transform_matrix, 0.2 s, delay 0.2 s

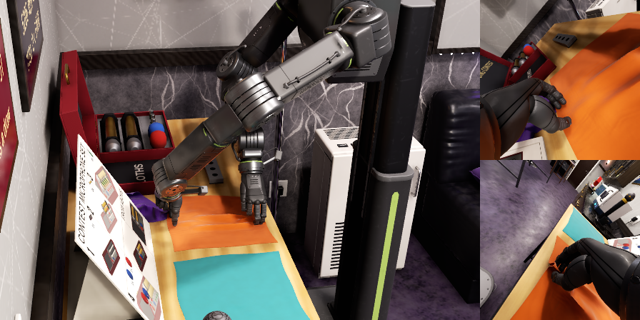R 281 156 13, 0 0 -100, 5 100 0, 7, tips 13 31 102, 19 51 104, 5 50 104, -8 33 50, -17 33 46. L 489 124 13, 0 0 -100, 6 100 0, 23, tips 13 -22 104, 20 -57 105, 6 -57 105, -8 -34 55, -18 -33 50. Base. Camera 615 1487 911, -18 -86 -47, -98 19 3
right matrix: -0.999 0.054 -0.004 0.281 0.054 0.999 0.000 0.156 0.004 0.000 -1.000 0.013; gripper: 0.007; thumb: 0.013 0.031 0.102; index: 0.019 0.051 0.104; middle: 0.005 0.050 0.104; ring: -0.008 0.033 0.050; little: -0.017 0.033 0.046
left matrix: -0.998 0.055 0.000 0.489 0.055 0.998 -0.001 0.124 0.000 -0.001 -1.000 0.013; gripper: 0.023; thumb: 0.013 -0.022 0.104; index: 0.020 -0.057 0.105; middle: 0.006 -0.057 0.105; ring: -0.008 -0.034 0.055; little: -0.018 -0.033 0.050
base: 0.000 0.000 0.000

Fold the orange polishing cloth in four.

right matrix: -0.999 0.054 -0.004 0.281 0.054 0.999 0.000 0.153 0.004 0.000 -1.000 0.012; gripper: 0.022; thumb: 0.013 0.021 0.105; index: 0.020 0.058 0.105; middle: 0.005 0.058 0.105; ring: -0.009 0.035 0.054; little: -0.018 0.033 0.048
left matrix: -0.998 0.055 -0.001 0.489 0.055 0.998 0.000 0.124 0.001 0.000 -1.000 0.016; gripper: 0.030; thumb: 0.013 -0.018 0.104; index: 0.020 -0.061 0.105; middle: 0.005 -0.064 0.105; little: -0.017 -0.033 0.050
base: 0.000 0.000 -0.001
